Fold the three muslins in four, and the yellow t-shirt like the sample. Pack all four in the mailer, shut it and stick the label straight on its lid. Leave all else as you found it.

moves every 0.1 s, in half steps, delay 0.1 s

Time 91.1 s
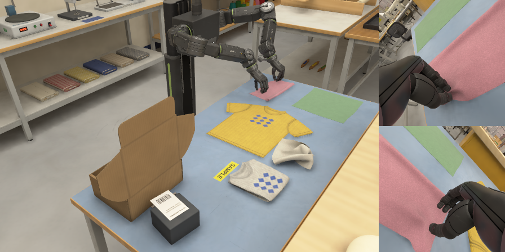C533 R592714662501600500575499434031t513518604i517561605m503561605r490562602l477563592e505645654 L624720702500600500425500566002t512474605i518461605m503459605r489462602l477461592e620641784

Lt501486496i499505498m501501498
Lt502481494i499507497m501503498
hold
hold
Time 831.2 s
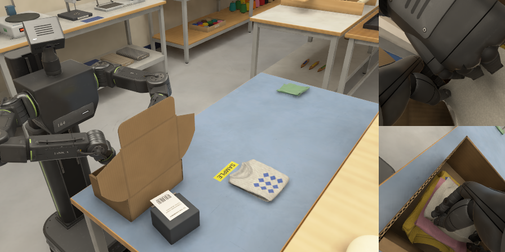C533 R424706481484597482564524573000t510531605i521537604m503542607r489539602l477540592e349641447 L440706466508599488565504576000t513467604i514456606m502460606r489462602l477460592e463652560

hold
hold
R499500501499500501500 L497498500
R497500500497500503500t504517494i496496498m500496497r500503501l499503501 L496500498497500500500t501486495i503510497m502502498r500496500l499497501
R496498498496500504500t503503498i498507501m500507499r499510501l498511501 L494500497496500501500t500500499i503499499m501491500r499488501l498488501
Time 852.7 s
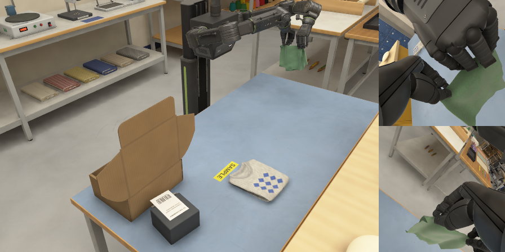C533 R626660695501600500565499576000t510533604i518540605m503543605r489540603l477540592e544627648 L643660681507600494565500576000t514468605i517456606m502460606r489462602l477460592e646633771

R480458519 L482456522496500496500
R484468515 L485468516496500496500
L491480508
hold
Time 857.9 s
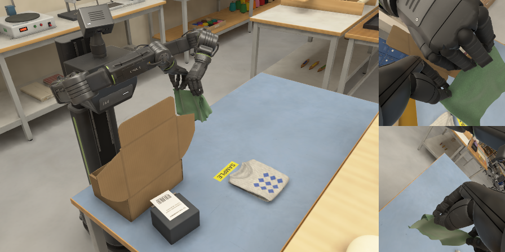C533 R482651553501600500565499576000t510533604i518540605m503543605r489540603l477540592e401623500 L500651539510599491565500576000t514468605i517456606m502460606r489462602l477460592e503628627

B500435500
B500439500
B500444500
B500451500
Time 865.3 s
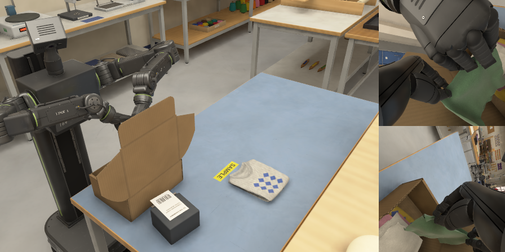C533 R438676504532590470566502575000t510533604i519541605m503543605r489539603l477540592e352628453 L454667492539586467565499576000t514468605i517456606m502460606r489462602l477460592e471629594

R502470520477500470500e504478510 L491442531477500475500e491478546
R501474516474500469500 L486448526477500472500e492478541
R500476514474500469500 L485452525478500474500
R500478511475500471500 L485458522480500475500
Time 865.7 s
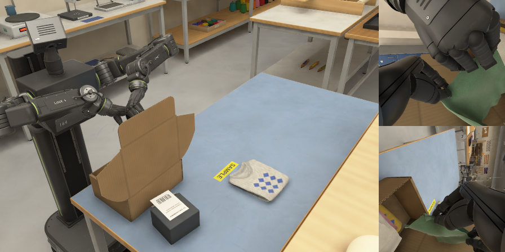C533 R440670507548577458566500575000t510534604i519541605m503543605r489539603l477540592e353624455 L453656497551573456565500576000t514468605i517456606m502460606r489462602l477460592e470625603

R500482508478500474500 L485462519482500478500
R498486504482500478500 L487470515485500481500
R497490503488500484500 L488476511488502487500
R496494501492500491500 L493486507493500493500
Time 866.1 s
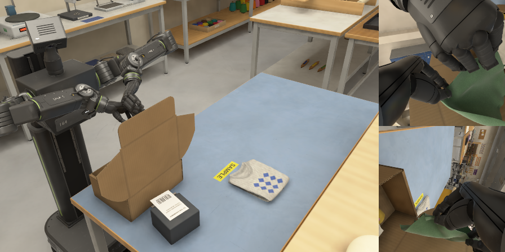C533 R440666509559561448566500575000t511534604i519541605m503543605r489539603l477540592e355623456 L451649500561560448565500576000t514468605i517456606m502460606r489462602l477460592e469624608

hold
hold
hold
hold
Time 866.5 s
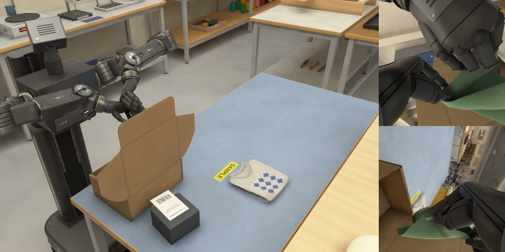C533 R440665509562557446566500575000t511534604i519541605m503543605r489539603l477540592e355624456 L450647501563556446565500576000t514468605i517456606m502460606r489462602l477460592e469624609

R499500501
L499500499
hold
hold
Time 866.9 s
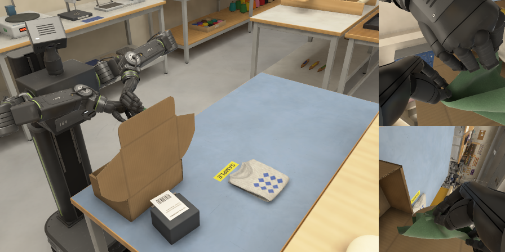C533 R440665509562557446566500575000t511534604i519541605m503543605r489539603l477540592e356624456 L450647501563556446565500576000t514468605i517456606m502460606r489462602l477460592e469624609

hold
hold
hold
hold
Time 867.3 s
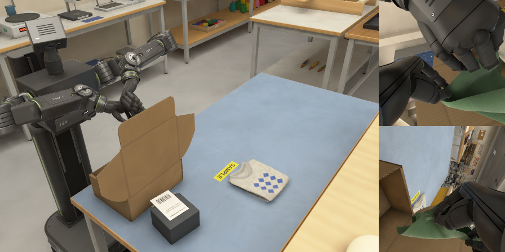C533 R440665509562557446566500575000t511534604i519541605m503543605r489539603l477540592e356624456 L450647501563556446565500576000t514468605i517456606m502460606r489462602l477460592e469624609

hold
hold
L497498500
hold
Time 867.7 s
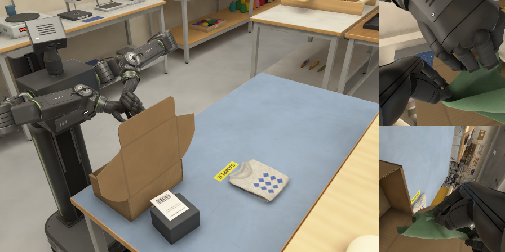C533 R440665509562557446566500575000t511534604i519541605m503543605r489539603l477540592e356624456 L450647501563556446565500576000t514468605i517456606m502460606r489462602l477460592e469624609

hold
hold
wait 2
R499500501504500504500 L500502500503500503500
R499500501507500507500 L504504499505500506500
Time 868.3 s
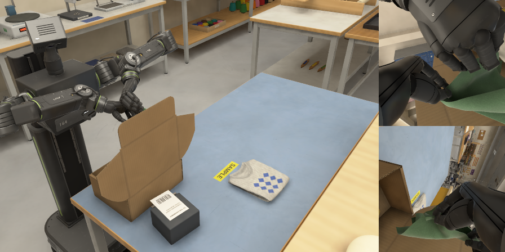C533 R440665509562557446566500575000t511534604i519541605m503543605r489539603l477540592e356624456 L450647501563556446565500576000t514468605i517456606m502460606r489462602l477460592e469624609

R501500501511500512500 L509508497510500510500
R501500501514500515500 L510512496512502513500
R504500502518500519500 L511516495515502516500
R504500502519500520500 L511516495516500518500
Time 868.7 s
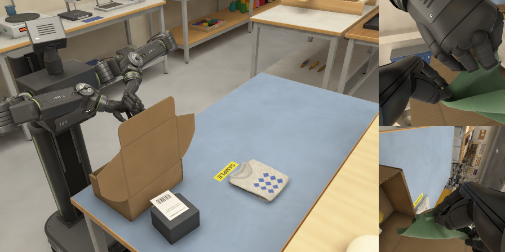C533 R441666509558564449566500575000t511534604i519541605m503543605r489539603l477540592e355623456 L452649500559562449565500576000t514468605i517456606m502460606r489462602l477460592e469624608

R504500502521500522500 L511516495516500520500e500500486
R504500502521500522500e500490506 L513518493516500520500
R504498502521500522500 L514518495516500520500
R504498502521500522500 L514518495518500519500
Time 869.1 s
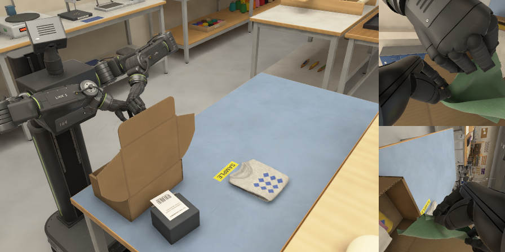C533 R442666509548577458566500575000t511534604i519541605m503543605r489539603l477540592e355622457 L454653499551574456566500576000t514468605i517456606m502460606r489462602l477460592e469625606

R506500503521500522500 L514518495518500519500
R507502502521500522500 L514518492518500519500
R506502500521500522500 L514520492516500520500
R504500502519498523500 L514520495515500519500
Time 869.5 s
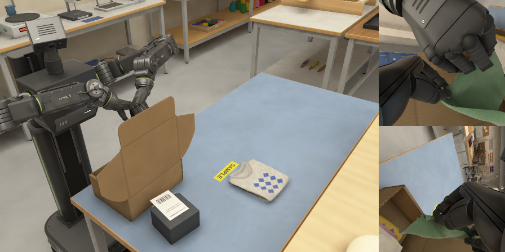C533 R443667510536588469566500575000t511534604i519541605m503543605r489539603l477540592e356622457 L457657498541584465565500576000t514468605i517456606m502460606r489462602l477460592e470626602

R504502502518498522500 L514518495516500518500
R504500502518500519500 L511514495515500516500
R503502500515500516500 L509512495512500513500
R501500501511500512500 L507510496508500509500
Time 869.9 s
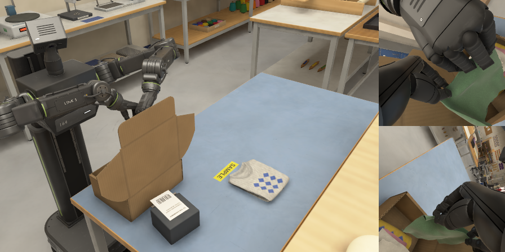C533 R444667510524595479565500576000t511534604i519541605m503543605r489539603l477540592e359625457 L459661497530592474566500576000t514468605i517456606m502460606r489462602l477460592e471629598

L504506499504500504500
R497500503503500503500
hold
L499496501500500500500
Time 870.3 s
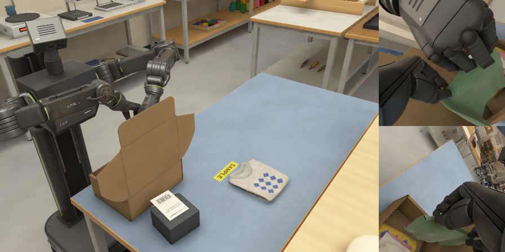C533 R444668510519597484565500576000t511534604i519541605m503543605r489539603l477540592e361627457 L460662497526594478566500575000t514468605i517456606m502460606r489462602l477460592e471630596

hold
hold
hold
hold
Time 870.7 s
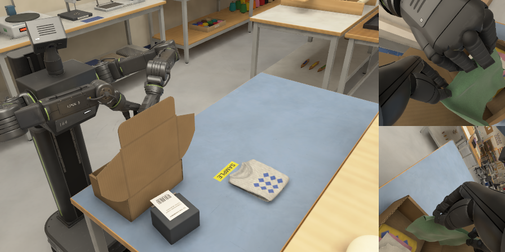C533 R444668511518597485565500576000t511534604i519541605m503543605r489539603l477540592e361627457 L460662497526594478566500575000t514468605i517456606m502460606r489462602l477460592e471630596

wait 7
R500510500 L501510499501500499500
R501524499e503506500 L504522499503500497500e500500494
R503538497501502499500 L506536497504500493500
R500548494 L504546493504498493500
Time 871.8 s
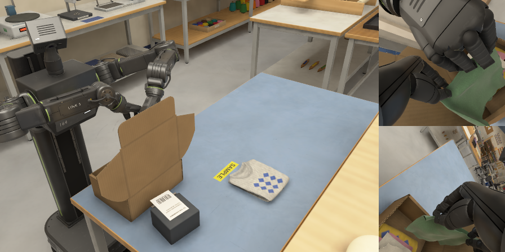C533 R444670510518597485565499576000t511534604i519541605m503543605r489539603l477540592e361627457 L461665497527594479566498575000t514468605i517456606m502460606r489462602l477460592e471631595

R491554484 L495552483504498496500
R481554474500500503500 L484552471503500500500
R473550465500500506500 L476552462504500502500
R467546459500500508500 L470548457504500504500
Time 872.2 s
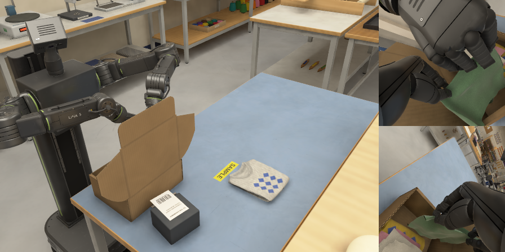C533 R443679507518597485566499575000t510534604i519541605m503543606r489539603l477540592e360631455 L460674493528594482565495575000t514468605i517456606m502460606r489462602l477460592e471632592

R467542456500500511500 L469546455504500504500
R466538455500500514500e474520484 L469542452505500506500e491514440
R466536455501502516500e476516486 L469544452504500507500e488516440
R466538455501502516500 L470544454505498509500
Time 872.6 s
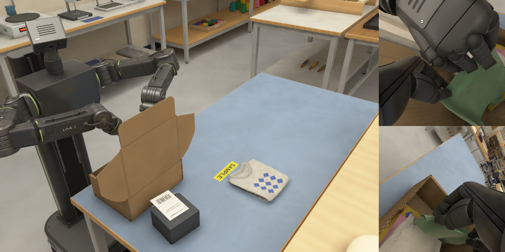C533 R438687499511598485566504575000t510534604i519541605m503543606r489539603l477540592e355636451 L455683485525596485566495575000t514468605i517456606m502460606r489462602l477460592e471635582

R469538458501502516500 L472546455505498509500
R469540458499502517500 L472546455504500510500
R469540458499502517500 L472548458503500509500
R467540459499502517500 L472548458503500509500
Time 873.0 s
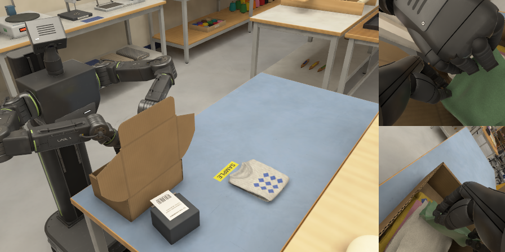C533 R432694491501599486566510575000t510534604i519541605m503543606r489539603l477540592e351640449 L449692477519598489566496575000t514468605i517456606m502460606r489462602l477460592e468639572

R470538462501502516500 L473544462503498509500
R471534467500502514500 L476540465503500509500
R477528472500502511500 L481532471503500506500
R481522480500500508500 L485524478501500504500e484518468
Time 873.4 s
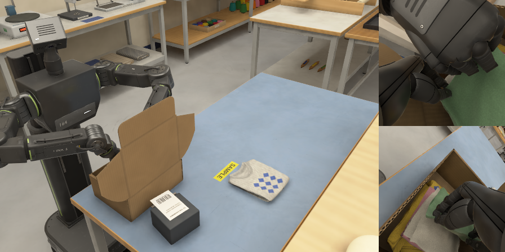C533 R428700484493599487565514574000t510535604i519541605m503544606r489540603l477540592e348643447 L445699471514599491565497576000t514468605i517456606m502460606r489462602l477460592e465646564

R489512488500500506500e500500500 L491514487
R493506496
hold
L500498503500500500500
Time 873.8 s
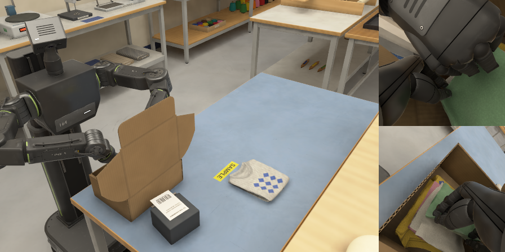C533 R426703481489599487565517574000t510535604i519541605m503544606r489540603l477540592e347644447 L443703467512599492566498576000t514468605i517456606m502460606r489462602l477460592e463648560

hold
hold
R496500501497500503500t504519492 L501498501499500501500m502506496
R496500501496500504500t504511495i499498498m501499498r500504500l499505501 L500498500497500503500t500487495i500508497m502501498r500495501l499495501
R494500500496500504500t503496499i500510500m501509499r499515501l498514501 L500498500496500504500t499502498i501495499m501489499r499486501l498489501
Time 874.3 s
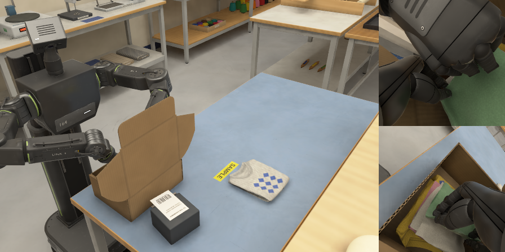C533 R425703481489598486565518574000t510535604i519541605m503544606r489540603l477540592e347644447 L442703467511599492566499576000t514468605i517456606m502460606r489462602l477460592e463648560

R494500500496500504500t502485500i499516501m501512499r499517500l499519500 L497498500496500504500t498512500i501486500m500481501r500484500l500481500
R494500500496500504500t502483501i499517500m500514500r500511499 L497498500496500504500t498515500i501485499m501486499r500485500l501484500
R496498498496500504500i499511500r502508499l501507499 L496500501496500504500m501490499r501490500l501492499
R496498498496500504500t500495501i500504500m500504501l502504499 L496500501494500503500t500505500i500496499l501496499
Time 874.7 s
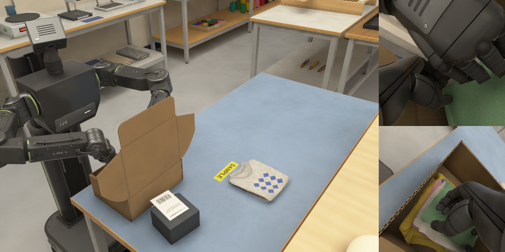C533 R425703481486598484564521574024t512521604i518558605m503558605r488556603l476559592e348643447 L442703467509599489565502576024t512479604i518442606m503443606r489444602l476441592e463649560

R496498498494500505500t500499500m500501500 L496500501494500503500t500501500m500498500
Rr500501500 L497498500496500504500
R497500500496500504500 L497498500496500504500
hold
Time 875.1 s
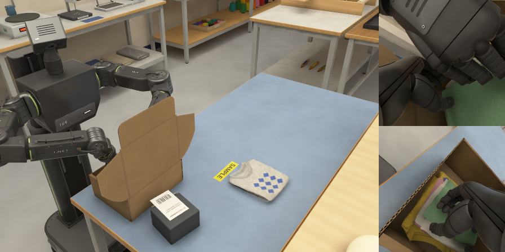C533 R424703480483597481563525573028t513519604i518560605m503560605r490560602l477562591e349642448 L442703466507599487565506575029t512481604i518440605m503440605r489440602l477439591e464650561

hold
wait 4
L498498504
hold
hold
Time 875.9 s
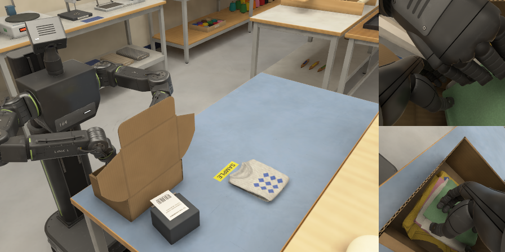C533 R424703480482597481563526573028t513519604i518560605m503560605r490560602l477562591e349642448 L441703466506599486565507575029t512481604i518440605m503440605r490440602l477438591e464651561

hold
R499492501 L499492501
R497486500 L497486500
R497478500499500499500 L496478501
R496472501 L494474500
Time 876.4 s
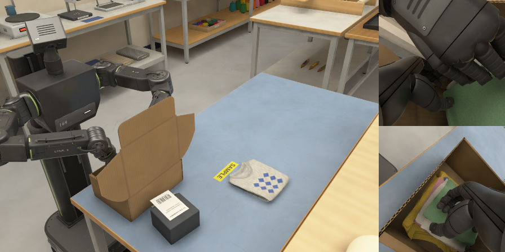C533 R424702480482597481563526573028t513519604i518560605m503560605r490560602l477562591e349642448 L441702466506599486565507575029t512481604i518440605m503440605r490440602l477438591e464650562

R496470501 L494472500
R496470498 L494472497
R496474498 L496474498
R497480500 L497478500
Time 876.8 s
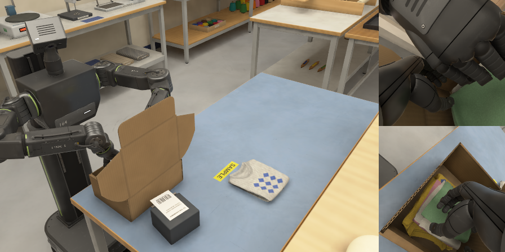C533 R423697480483597480563526573028t513519604i518560605m503560605r490560602l477562591e347640448 L440697466506599486565507575029t512481604i518440605m503440605r490440602l477438591e464648561

R499486501
hold
L499498501
hold
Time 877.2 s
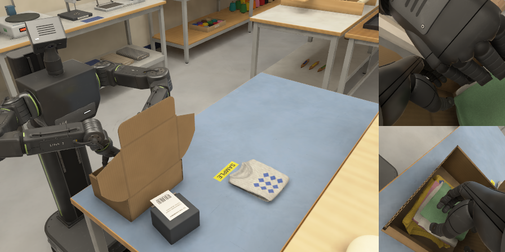C533 R423695479483597480563526573028t513519604i518560605m503560605r490560602l477562591e347639448 L440695465506599486565507575029t512481604i518440605m503440605r490440602l477438591e464647561

hold
R496482501503504497500 L498482504500498500500
R490464498506508495500 L500464508500496500500e500478503
R480444491507514490500e456484494 L501442516500494500500e501462513
R468432483510516488500e439484494 L503430524501492499500e504454521
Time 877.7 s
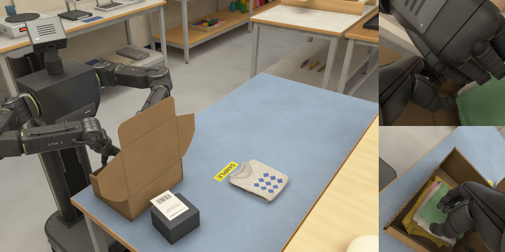C533 R422692479484597482565524572028t513519604i518560605m503560605r490560602l477562591e345638448 L440692465506599486565507576029t512481604i518440605m503440605r490440602l477438591e464645561

R454424472513520485500e417490493 L507424540501490499500e510450537
R443426463518524484500e404500494 L512426557503488500500e515450554
R442442461515528486500 L520440571506480503500
R447458464509528492500 L529456580508472506500
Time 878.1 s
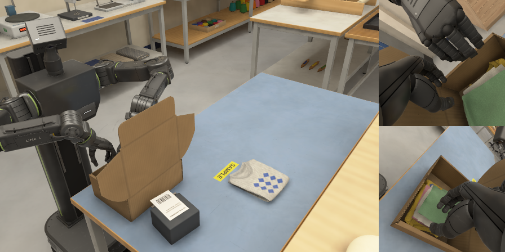C533 R415679474492599491575512565028t513519604i518560605m503560605r490560602l477562591e331636446 L442679472508599487560506580029t512481604i518440605m503440605r490440602l477438591e466636568

R453472467504526496500 L537472589508470509500
R457480469502522496500 L545480595507472507500
R460484472502520496500 L546484599507476507500e517486597
R461486470502518496500 L546488599505478506500e511490597
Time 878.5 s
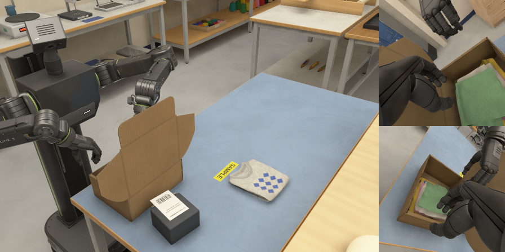C533 R406673468496600497585505552028t513519604i518560605m503560605r490560602l477562591e317638447 L448673487506600492545505589029t512481604i518440605m503440605r490440602l477438591e469631584

R463488472503516497500 L546490599507480504500
R463490472501514499500 L548492601507480504500
R464492473501514499500 L548492601507482504500
R464494473500514497500 L546494599505484506500
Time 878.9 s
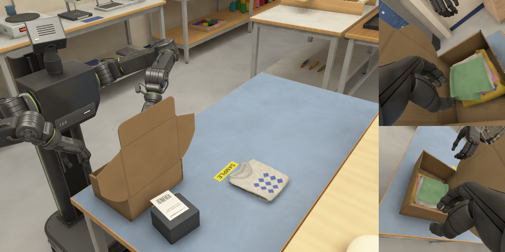C533 R400671462498600499590502543028t513519604i518560605m503560605r490560602l477562591e308640449 L456671504503600495533503594029t512481604i518440605m503440605r490440602l477438591e471630602

R465496475500512497500 L545496592505486506500e493516583
R468496478501510499500 L541498585506486503500e489514573
R475498482501508499500 L533498570506488503500e490512559
R481498485501506499500 L525500553504492502500e491512544
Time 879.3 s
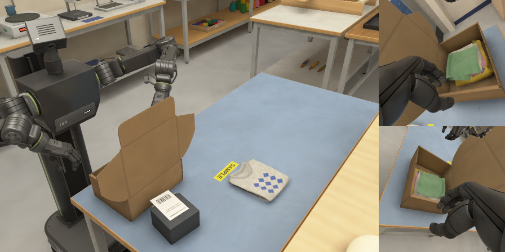C533 R394670458500600499594501535028t513519604i518560605m503560605r490560602l477562591e301643451 L464670521501600498523502597029t512481604i518440605m503440605r490440602l477438591e470633618

R488498493500504500500 L514500533
L507500516501498501500
hold
hold
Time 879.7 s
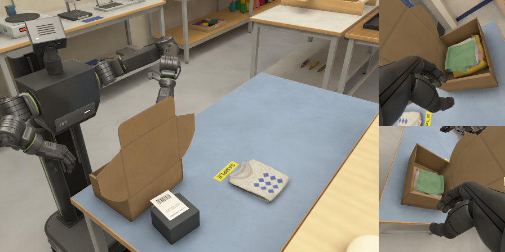C533 R391670456500600500595500532028t513519604i518560605m503560605r490560602l477562591e298644451 L468670528500600499520501598029t512481604i518440605m503440605r490440602l477438591e469635624

hold
R501498499504504499500t500494500i500506500m500506500r500506500l500506500 L501498504500496503500t500506500i500494500m500494500r500493500l500494500
R504498493510508499500t500488500i500512500m500511500r500511500l500512500 L505498506498492510500t500511500i500488500m500489500r500488500l500488500
R507498488517514501500t500484500i500516500m500516500r500516500l500515499 L511498509498488518500t500516500i500484500m500484500r500484500l500485499
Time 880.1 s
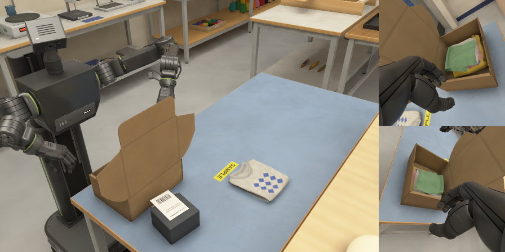C533 R391670455500600501595499531035t512516604i518563605m503563605r490563603l477565592e298644451 L468670528498600500518501598035t512484604i518437605m503436605r489436603l477435592e469635624

R512498483523518501500t500482500i500517500m500517500r500516500l499514497 L515498510498484524500t500518500i500484501m500483500r500484500l500485497
R513496482528520501500t500482499i500514500m500517500r500517499l499513495 L518496510498480527500t500518499i500486501m500483500r500484499l500487495
R515496481531522501500t500487499i500509500m500513500r500510499l500508496 L519496512496476528500t500513499i500491500m500487500l500490495
R515496478531522501500i500507499r500508500l500506497 L519498512496476531500i500493499r500493500
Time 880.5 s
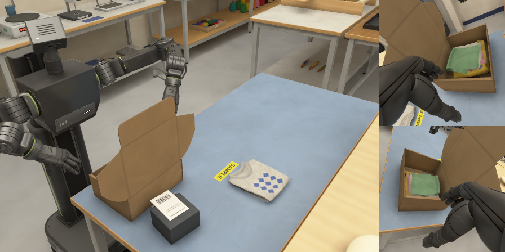C533 R394670453500599517598496520078t512494604i518584606m503585605r490584602l476584588e300644451 L470670530483599497507504600078t512506604i518416606m503415606r489416602l476416588e469637626

R515498478531524501500 L521498511496476531500r500496500
R515498478533524500500r500503500 L522498509496476531500
R513500479533524500500 L522498509496476531500
R512500478533524500500 L521498508498476532500
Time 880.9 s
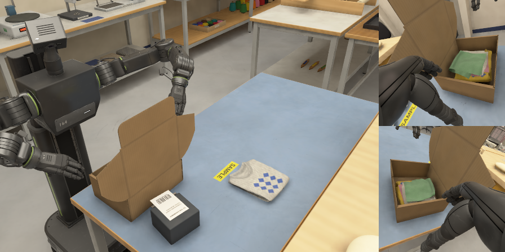C533 R397669449504593536600494505081t512490603i518589604m503590605r489590602l476588586e302645450 L474669531465593491491506599081t512510603i518411604m503410606r489410602l476412586e468640629

R512500478531524501500 L521498508498476532500
R514500476531524501500 L520500506495476532500
R514500476531524501500e509498497 L521500505495476532500
R513500479533524500500 L521502505496476531500
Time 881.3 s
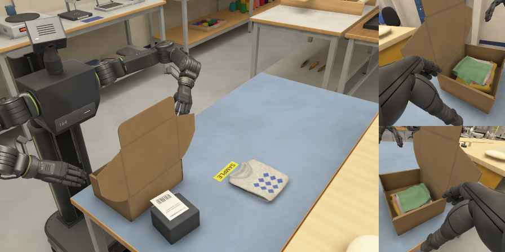C533 R400669445510584553599496489081t512490603i518589604m503590605r489590602l476588586e303646449 L477669532449584482475505597081t512510603i518411604m503410606r489410602l476412586e468642631

R512500478531524498500 L520502503496476531500
R514502476530524497500 L520502503493476531500
R514502474530524494500 L523502501489476529500
R517504471530526491500 L528502498486476526500
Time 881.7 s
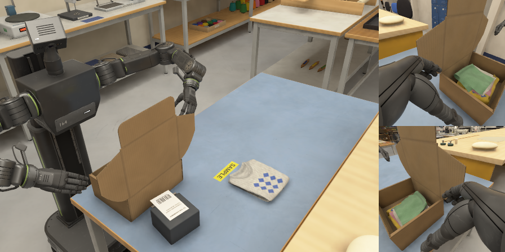C533 R402669441520572567596498474081t512490603i518589604m503590605r489590602l476588586e304646449 L481669532436572471460501592081t512510603i518411604m503410606r489410602l476412586e468645633

R518504467529526487500 L533504494484476526500e500510503
R518506464527526485500 L537506490481474526500
R518508464527526485500 L540508487481474526500
R518508464527526485500 L540508487482474525500e504526496
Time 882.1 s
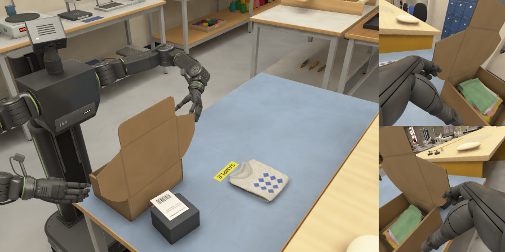C533 R407670435536557574591497458081t512490603i518589604m503590605r489590602l476588586e305649448 L487670530431557454446503584081t512510603i518411604m503410606r489410602l476412586e467647634

R517508465527524485500e504528496 L539508486481474523500e504532496
R515508469527524483500e503522497 L534508487479474525500e503536497
R514506474527526483500e501514499 L532508487479474525500e501536499
R512506478527526485500 L524506488481476526500
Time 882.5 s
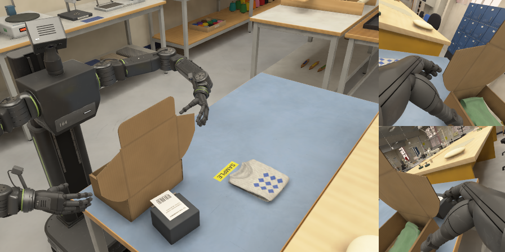C533 R410671429552539576583497445081t512490603i518589604m503590605r489590602l476588586e305653448 L494671526432539438433502574081t512510603i518411604m503410606r489410602l476412586e468652633

R515506486527524485500 L516506485481478523500
R530506505523516487500 L498504469484484521500e503538486
R543504523517508486500 L482504451485492516500e508540476
R547500538510502490500e524538497 L469502447490498510500e509538472
